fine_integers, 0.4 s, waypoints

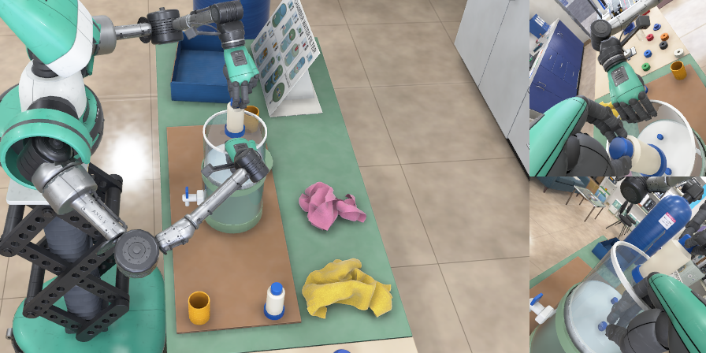R 450 -73 281, -1 28 -96, -15 95 28, 0, tips 16 40 123, 21 54 124, 5 49 124, -13 50 121, -27 62 109. L 460 37 417, 0 1 -100, -30 95 1, 21, tips 14 -30 124, 23 -65 125, 6 -67 125, -10 -43 56, -22 -42 51. Base. Camera 347 -1291 1536, 11 68 -72, 99 -10 5
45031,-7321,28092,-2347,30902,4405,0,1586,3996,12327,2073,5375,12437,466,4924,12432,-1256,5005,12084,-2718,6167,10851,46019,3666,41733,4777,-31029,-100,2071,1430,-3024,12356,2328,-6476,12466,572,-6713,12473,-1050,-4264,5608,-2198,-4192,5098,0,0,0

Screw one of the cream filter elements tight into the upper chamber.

44998,-7284,28151,-2358,30837,4517,0,1104,7409,10422,1946,3480,11519,501,4057,11914,-1058,4259,11745,-2686,6167,10848,45911,4544,35440,4788,-31062,-46,553,1830,-6273,10903,2110,-4897,11880,537,-4971,11728,-1070,-4286,5572,-2131,-4108,5162,15,11,0
